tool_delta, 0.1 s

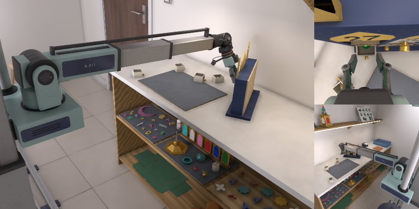R 440 716 1573, 38 91 -17, -40 0 -92, 53. Base. Camera 801, 0 49 87, 100 -1 0

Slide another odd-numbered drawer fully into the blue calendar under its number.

R491500495 B500500500
